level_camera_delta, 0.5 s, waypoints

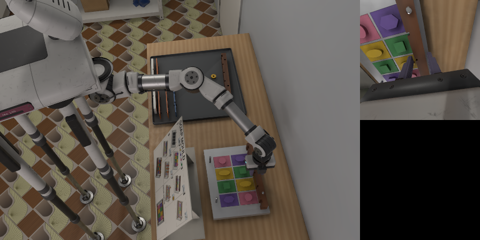R 236 1268 592, 0 100 0, 100 0 8, 36. Base. Camera 1336, -6 82 57, 100 7 0

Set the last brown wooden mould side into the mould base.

R495464541500500500503 B500500500
